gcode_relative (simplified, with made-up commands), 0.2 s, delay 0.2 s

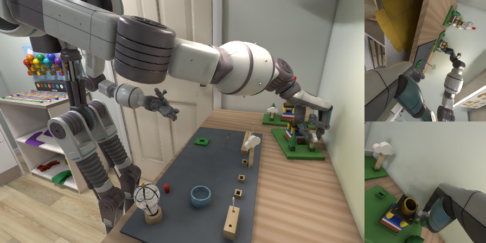R 900 -16 79, 13 -18 -97, 99 7 12, 1, tips 21 43 153, 24 73 155, 9 55 78. L 319 127 146, 30 -72 62, -69 29 66, 119, tips 21 14 152, 30 -130 154, 6 -130 154. Base. Camera 632 -689 415, -26 88 -40, 96 25 -7

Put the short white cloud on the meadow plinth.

T1 G91 G1 X0.0 Y0.0 Z0.0 A0.0 B0.0 C0.0 S5.7
T1 M100 (thumb) 0.0 -3.5 0.0
T1 M100 (index) -1.1 4.5 0.2
